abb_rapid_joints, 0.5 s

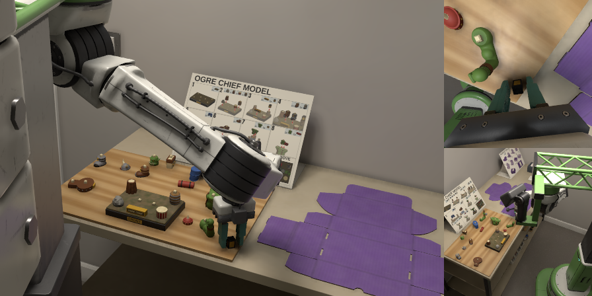R joints 122 70 -119 102 -117 68 -29, 474 -330 867, 0 0 -100, 33 -94 0, 36. Torso joints 572. Base. Camera -626 -253 1651, 90 -3 -43, 0 -100 7
MoveAbsJ [122.5,70.1,-118.6,101.8,-117.3,68.2,-29.4], vmax, fine, tool0;
g_MoveTo 35.8;
Set_torso [571.9];
Set_base [0.0,0.0,0.0];

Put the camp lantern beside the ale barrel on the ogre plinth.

g_MoveTo 28.4;
Set_base [0.1,-0.2,0.0];
